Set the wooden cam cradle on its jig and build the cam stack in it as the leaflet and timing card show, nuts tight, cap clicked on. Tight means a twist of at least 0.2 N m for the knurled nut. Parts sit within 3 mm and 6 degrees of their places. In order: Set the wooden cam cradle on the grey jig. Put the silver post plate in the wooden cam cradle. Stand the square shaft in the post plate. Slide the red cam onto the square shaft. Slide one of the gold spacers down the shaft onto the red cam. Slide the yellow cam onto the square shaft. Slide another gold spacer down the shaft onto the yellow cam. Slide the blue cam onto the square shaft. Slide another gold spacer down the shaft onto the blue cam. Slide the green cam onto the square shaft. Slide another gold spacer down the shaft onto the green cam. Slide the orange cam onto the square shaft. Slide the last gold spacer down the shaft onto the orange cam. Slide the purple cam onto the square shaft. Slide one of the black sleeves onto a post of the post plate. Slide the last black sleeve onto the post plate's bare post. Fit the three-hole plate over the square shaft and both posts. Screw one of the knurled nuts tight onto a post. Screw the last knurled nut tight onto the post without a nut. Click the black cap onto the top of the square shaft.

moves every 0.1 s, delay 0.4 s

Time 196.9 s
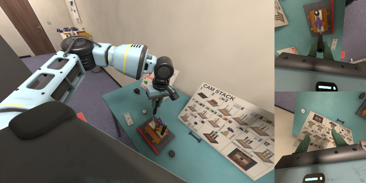C541 R625571284501600501405500530070e634530208 L523596330500600500403500475018e447528337

L500541501499500500506
L500540502500500500504
L501528501
L500526499
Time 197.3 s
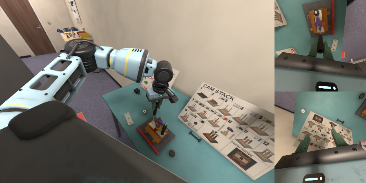C540 R625571284500600501405500530070e634530209 L524603331499600500403499475018e449532338

L500525500
L501519501
L501512501
hold
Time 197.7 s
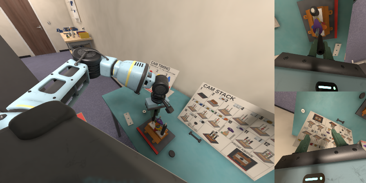C541 R625571284501600501405500530070e634530208 L523618330499600500403499475018e451540339

hold
hold
hold
L501500501500500499514
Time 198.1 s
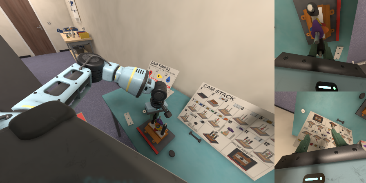C541 R625571284501600501405500530070e634530208 L523624330499600500403499475018e451543339

L501499501500500499513
L500494500e500493500
L499488500
L499481501
L497476505500499500504
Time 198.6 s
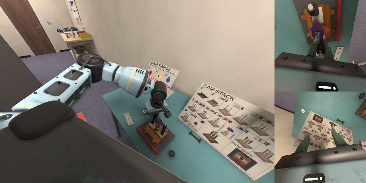C541 R625571284501600501405500530070e634530208 L524624330500600499403500475032e451543339

L492481513
L486489522500498500508
L477496530500497500500
L469500535500496500508e471499500
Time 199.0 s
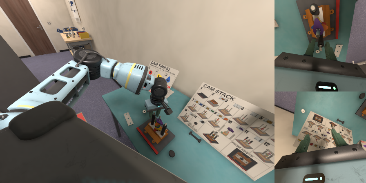C541 R624571284500600501405500530070e634530208 L523615331500600500403500475035e449538338

L460508533500496500500e465502498
L455516528500496500508e461508497
L455527517500495500500e463513496
L457537507500495501509e467516495
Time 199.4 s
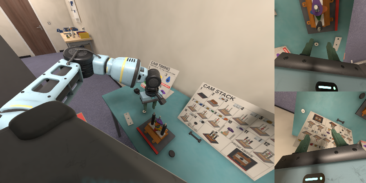C541 R624571284500600501405500530070e634530208 L513613343500600500404500471051e439537339

L464541498501496500500e474517495
L470545492500496500505
L478541490500496500500
L485534490500497500500
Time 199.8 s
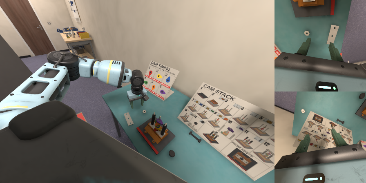C541 R625571284500600501405500530070e634530208 L494624352500600499407500464068e423542337

L491524492500498500500
L495514495
L498506498
L499502499500499500505
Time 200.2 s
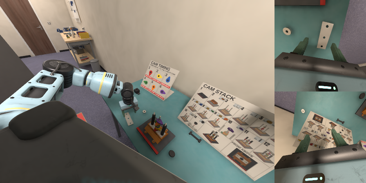C541 R625571284501600501405500530070e634530208 L483642347500600499409500459073e416550335

L500500500
hold
L500500500500501500497
L500500500
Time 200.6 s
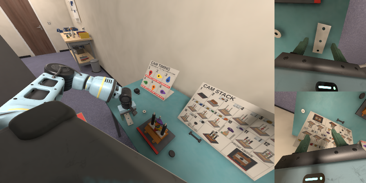C541 R625571284500600501405500530070e634530208 L482645346500600500409500458076e415552335

hold
hold
L500505500500500500481
L501510500500500500477
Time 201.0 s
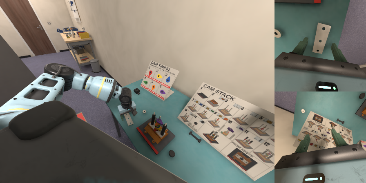C541 R625571284500600501405500530070e634530208 L482645346500600500409500458075e415552335

L501511499
L500508500
L499505500e504499501
Le503497501
L500500500501500500500
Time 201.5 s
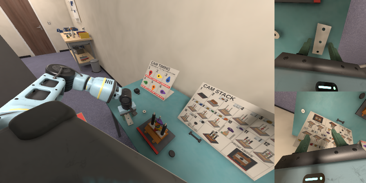C541 R625571284500600501405500530070e634530208 L482648346500600499409500459052e416554335

L500500500
hold
L500500500500500500475
hold
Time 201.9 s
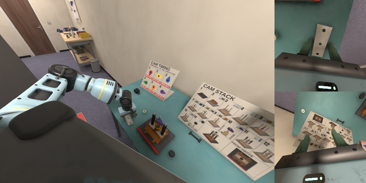C541 R625571284500600501405500530070e634530208 L482650346500600500409500458052e417554336

hold
hold
hold
hold
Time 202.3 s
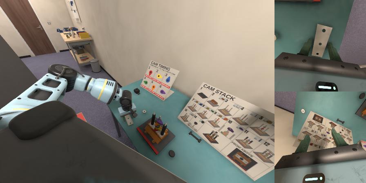C541 R625571284500600501405500530070e634530208 L482650346500600500409500458039e417554336

L501494500
L501488499
L504479498500499500500
L507472495500498501500
L513464492500497500500
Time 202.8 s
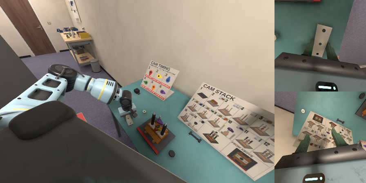C541 R625571284500600501405500530070e634530208 L482649346500600500409500458038e417553335

L518460488500496500500
L523456484500495500500e513478503
L527454481500494501500
L532455479500494501500
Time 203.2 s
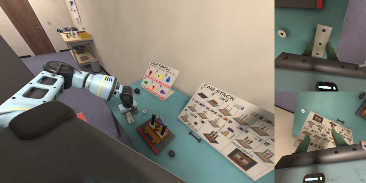C541 R625571284500600501405500530070e634530208 L485637344500600501410500456038e416548335

L535458477500495500500
L537463475500495500500e535479503
L539469474500495500500e540480501
L537478476500495500500e539486500
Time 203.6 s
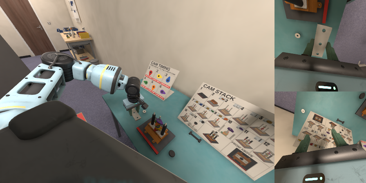C541 R625571284500600501405500530070e634530208 L497617336499600501414500448038e424539337

L531487480500496500500e534491499
L522496486
L514498491500499500500
L506500496
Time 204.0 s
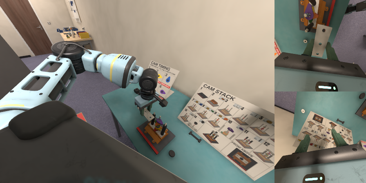C541 R625571284501600501405500530070e634530208 L514603325499600502419500442038e440531338

hold
hold
hold
hold
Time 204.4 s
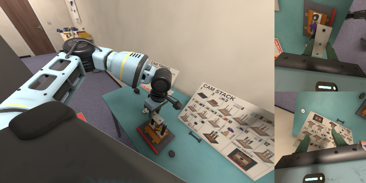C541 R624571284500600501405500530070e634530208 L520602321498600502420500440038e448530337

L508501500
L516502501
L520502502500500499500
L520502502
L512504501
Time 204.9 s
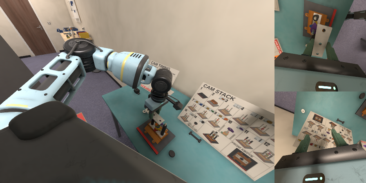C541 R624571284501600501405500530070e634530208 L522603321499600501420500440038e449530337

L504505500
hold
hold
hold
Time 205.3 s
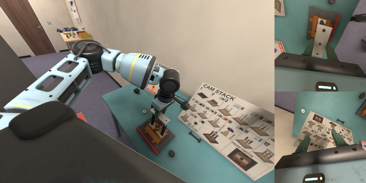C541 R624571284500600501405500530070e634530208 L529604321499600501420500440038e456532336

L500500500499500500500
hold
L500501500500501500500
L500502500
L500504500
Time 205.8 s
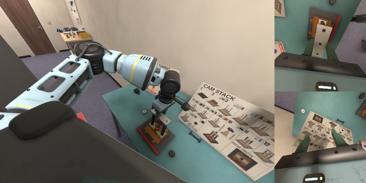C541 R624571284500600501405500530070e634530208 L529605321499600501420500440038e456532337

L500504500
L500504500
L500504500
L500504500
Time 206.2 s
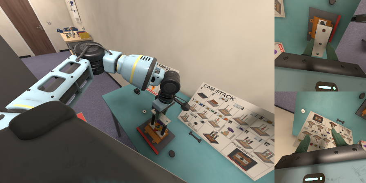C541 R624571284500600501405500530070e634530208 L529605322499600501419500441038e456533337

L500504500
L500504500
L500505500
L500505500
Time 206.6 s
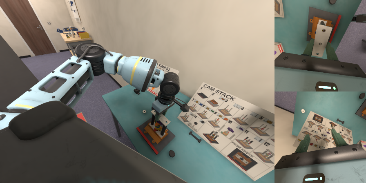C541 R624571284500600501405500530070e634530208 L529607322499600501419500441038e456534337

L500505500
L500505500
L500506500
L500506500
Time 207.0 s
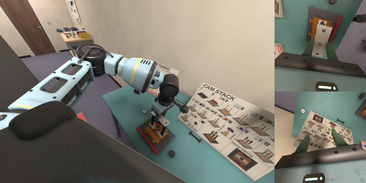C541 R624571284500600501405500530070e634530208 L529609321499600501419500441038e457535337

L500505500
L500505500
L500505500
L500505500
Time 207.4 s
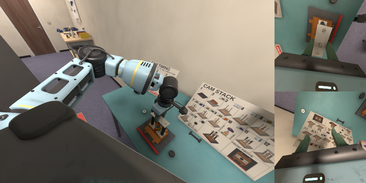C541 R624571284500600501405500530070e634530208 L529612322499600501419500441038e457537337

L500503500
hold
hold
L500500500500500500500
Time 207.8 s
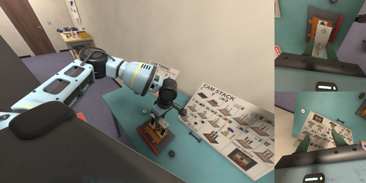C541 R624571284500600501405500530070e634530208 L529614321499600501419500441038e457538337

hold
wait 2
L500501500500500500514
L500501500500500501513
L499498502
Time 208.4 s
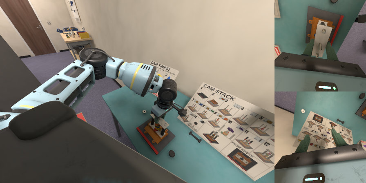C541 R624571284500600501405500530070e634530208 L529614321500600501419500441038e457538337

L498493504
L495489511
L491488520500500500503
L486490531
L483495539
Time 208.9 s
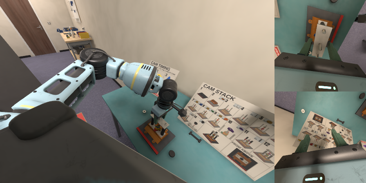C541 R624571284500600501405500530070e634530208 L529614322499600501419499441051e456537337

L481505545500499499500
L480517546499499499504e482510502
L482530541
L486539535
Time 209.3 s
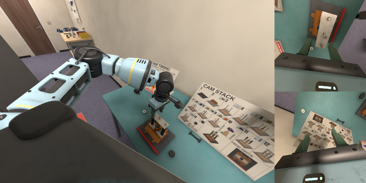C541 R624571284500600501405500530070e634530208 L524609333499600501419500441054e449537338

L489547527
L491547521501500500503
L494542514e505521500
L496535510e506517499
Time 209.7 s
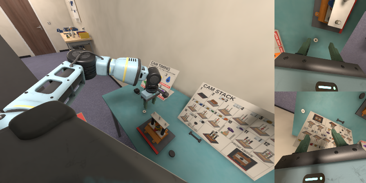C541 R625571284501600501405500530070e634530208 L516619351500600499420499440058e443544339

L498524506500500499500e504513499
L499514504
L499507501
hold
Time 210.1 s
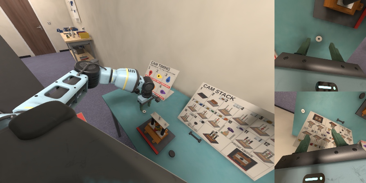C541 R624571284501600501405500530070e634530208 L512638359499600500420499440061e445554339

hold
L500500500
L500501500500500500481
L500507500
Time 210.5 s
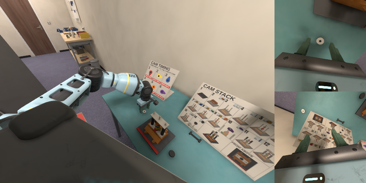C541 R625571284500600501405500530070e634530208 L512644361500600500420500440061e445556339

L501513500500499500488
L501513500
L501510500
hold
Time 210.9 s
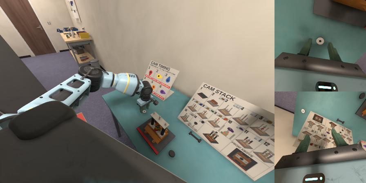C541 R625571284500600501405500530070e634530208 L512645361500600500420500440042e446557339

hold
L500500500
L500500500500500500483
hold
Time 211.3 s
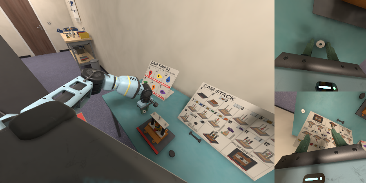C541 R624571284500600501405500530070e634530208 L512649361500600500420500440039e447560338

hold
L500500500500500500493
hold
hold
L500495499
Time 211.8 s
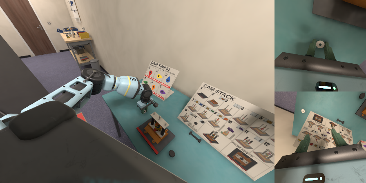C541 R625571284500600501405500530070e634530208 L512649361500600500420500440026e447560338

L500488499
L501479498
L502471494e496482502
L503463491500499501500e495476502
L505458487500498501500e495475501
L507453481e495474500
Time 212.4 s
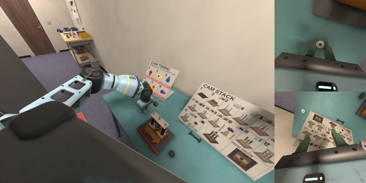C541 R625571284500600501405500530070e634530208 L512644360500600500420500440026e445557339

L509448477500498500500e496472499
L510451472499498500500e500474499
L512454467499498500500e504475498
L515460461499498500500e509477497
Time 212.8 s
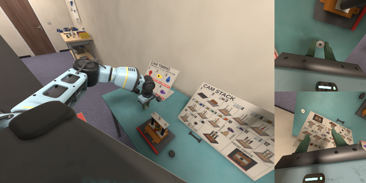C541 R625571284500600501405500530070e634530208 L515626355500600500421500438026e443546339

L518468455500498500500
L519482451500498501500
L519494450499498500500
L517505457
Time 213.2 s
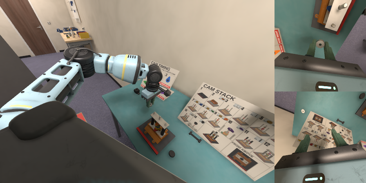C541 R624571284500600501405500530070e634530208 L520605340501600500424500435026e444534338

L514511466500499500500
L509511477500499500500
L505508486
L502504495
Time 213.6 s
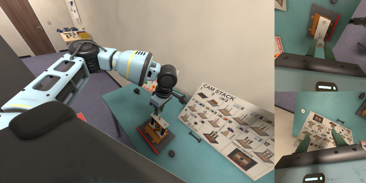C541 R624571284500600501405500530070e634530208 L528601319500600500425500433026e454531337

hold
L500500500
hold
L501500500
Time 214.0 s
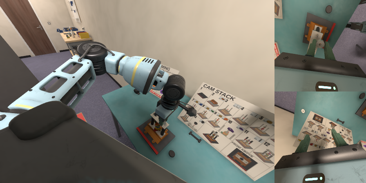C541 R624571284500600501405500530070e634530208 L531605312500600500426500433026e459533336

L505500501
L509501501e509498497
L511503501
L510504502
L505505501
L501503501
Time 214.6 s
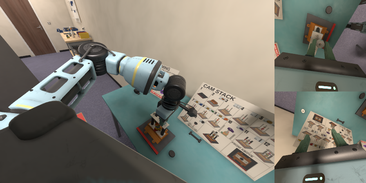C541 R624571284501600501405500530070e634530208 L532605312500600499426500433026e461533335

L500502500
hold
hold
hold
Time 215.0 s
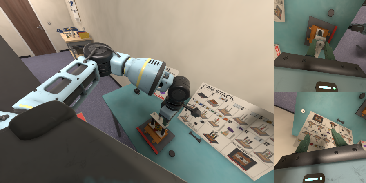C541 R625571284500600501405500530070e634530208 L536607313500600500426500433026e464534335

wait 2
L500502500500499501500
L500504500
L500504500500500500500
L500504500
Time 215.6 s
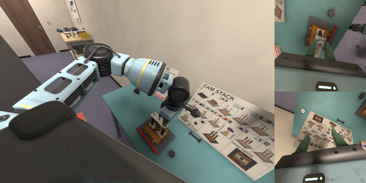C541 R625571284500600501405500530070e634530208 L536607313500600500426500433026e464534335

L500504500
L500504500
L500504500
L500505500
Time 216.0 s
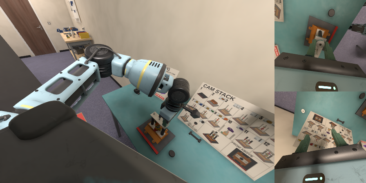C541 R625571284500600501405500530070e634530208 L536609313500600500426500432026e464535335

L500504500
hold
hold
L500501500500523500500
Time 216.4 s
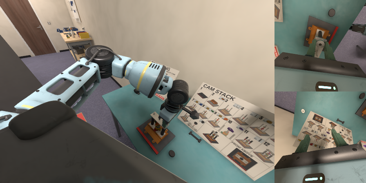C541 R625571284500600501405500530070e634530208 L536611313500600500426500432026e464536335

L500501500500546500500e500502501
L500501500501554500500
L500501501501555500500
L500501501500555500500e500503500
L501501501500556500500
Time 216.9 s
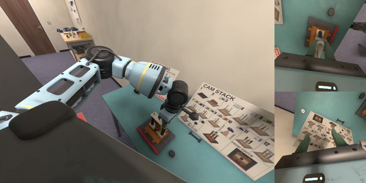C541 R625571284500600501405500530070e634530208 L536611313500600500413500451026e464536335

L500501501500555500500
L500502500500554500500e500503500
L500502500501554500500
L500501501501554500500
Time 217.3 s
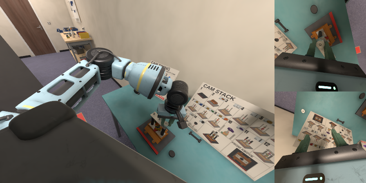C541 R624571284501600501405500530070e634530208 L536611313500600500405500532026e464538336

L501501501500554500500e500503501
L501501501500555500500
L500501500501555500500
L500502500501554500500e500501500
